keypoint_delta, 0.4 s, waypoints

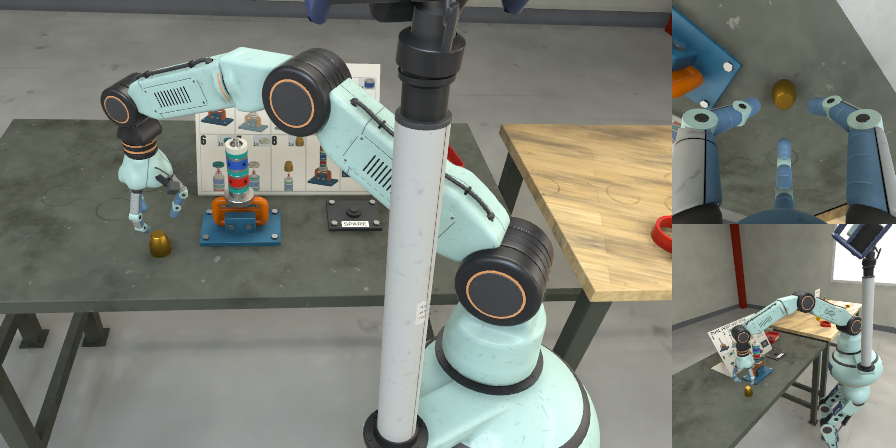R -314 751 886, 1 100 0, -96 1 -29, 58, tips 0 -37 147, 32 18 146, -32 19 146. Base. Camera 849, 4 65 76, 100 -6 0

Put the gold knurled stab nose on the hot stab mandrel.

R500579499494499500503499502t500500500i500500500m500500500 B500500500
